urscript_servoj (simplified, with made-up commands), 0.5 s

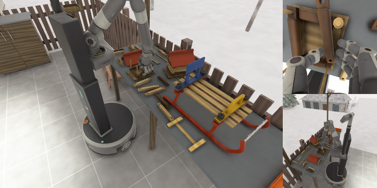R joints 50 37 18 132 -15 19 63, 384 -168 63, 2 15 -99, -6 -99 -15, 33, tips 0 -28 175, 30 29 177, 0 28 177, -30 27 177. Torso joints 791. Base. Camera -408 -986 867, 49 53 -69, 72 -69 -2
servoj([0.8797, 0.6380, 0.3155, 2.3085, -0.2638, 0.3356, 1.1080])
rq_move(200)
set_thumb([0.000, -0.028, 0.175])
set_index([0.030, 0.029, 0.177])
set_middle([0.000, 0.028, 0.177])
set_ring([-0.030, 0.027, 0.177])
set_torso([0.791])
set_base([0.000, 0.000, 0.0000])

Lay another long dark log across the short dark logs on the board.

servoj([0.5938, 0.5840, 0.1171, 2.4076, -0.2755, 0.0333, 1.2555])
rq_move(193)
set_thumb([0.000, -0.032, 0.176])
set_index([0.030, 0.029, 0.178])
set_middle([0.000, 0.029, 0.179])
set_ring([-0.030, 0.030, 0.179])
set_base([0.000, 0.000, -0.0001])
